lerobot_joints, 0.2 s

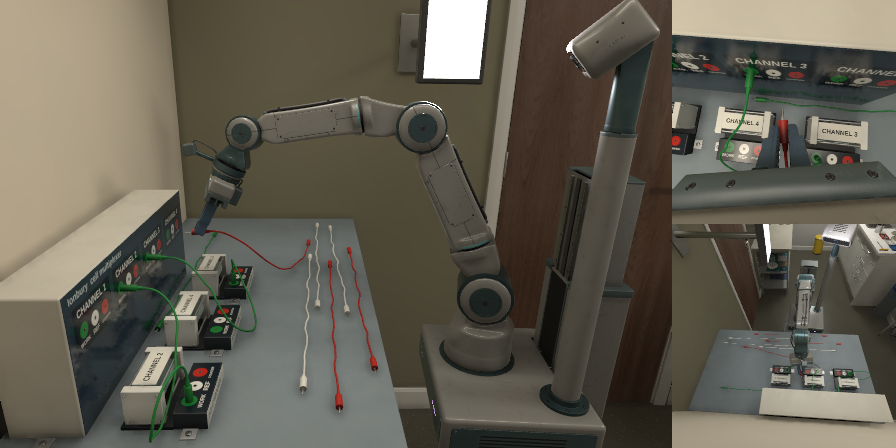R joints 12 20 13 80 3 54 -18, 673 8 196, 45 12 -89, 27 -96 1, 10. Torso joints 369. Base. Camera 344 945 530, 4 -95 -32, -100 -5 2
{"j1.pos": 11.5, "j2.pos": 19.9, "j3.pos": 12.9, "j4.pos": 80.0, "j5.pos": 3.3, "j6.pos": 54.0, "j7.pos": -17.6, "grip.pos": 10, "t1.pos": 369.5, "forward.pos": 0.0, "left.pos": 0.0, "turn_left.pos": 0.0}

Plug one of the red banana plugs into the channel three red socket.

{"j1.pos": 7.1, "j2.pos": 24.6, "j3.pos": 9.4, "j4.pos": 75.2, "j5.pos": -1.1, "j6.pos": 53.2, "j7.pos": -7.0, "grip.pos": 0, "t1.pos": 369.5, "forward.pos": 0.2, "left.pos": 0.0, "turn_left.pos": 0.0}
